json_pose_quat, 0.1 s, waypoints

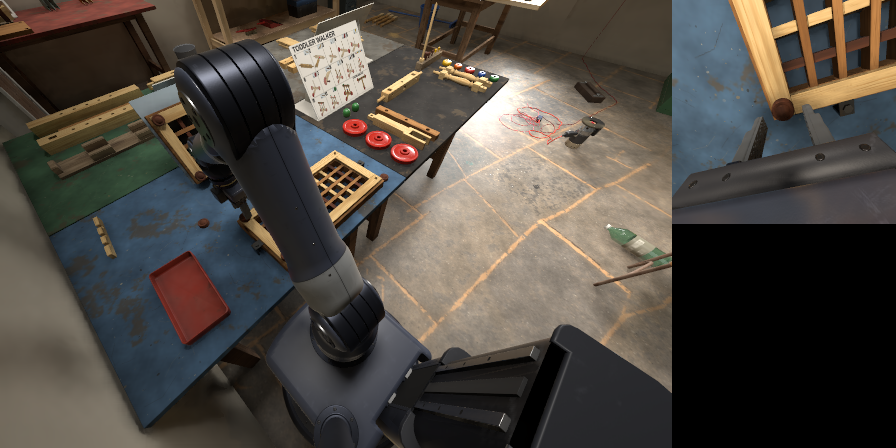R 502 -26 90, 0 0 -100, -100 -3 0, 50. Base. Head -46 56. Camera -10 102 664, 39 -41 -83, -72 -69 0
{"arm": {"position": [0.502, -0.026, 0.090], "rotation": [0.001, 0.716, -0.698, -0.002], "gripper": 0.050}, "base": [0.000, 0.000, 0.000], "head": [-0.809, 0.971]}

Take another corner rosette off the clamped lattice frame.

{"arm": {"position": [0.502, -0.026, 0.070]}, "base": [0.000, 0.000, -0.001], "head": [-0.819, 0.971]}
